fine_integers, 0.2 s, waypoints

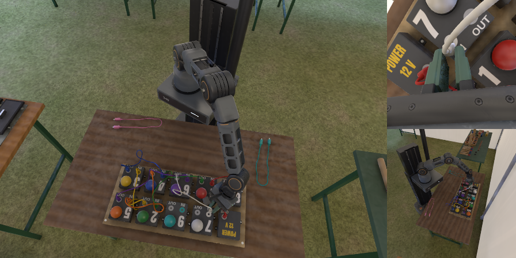R 483 415 92, 48 -14 -87, -29 -96 0, 13. Base. Camera 745 443 1058, -46 -27 -84, -54 84 3
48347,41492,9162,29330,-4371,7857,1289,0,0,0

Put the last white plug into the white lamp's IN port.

49319,41355,7671,29394,-4339,7898,0,9,0,6
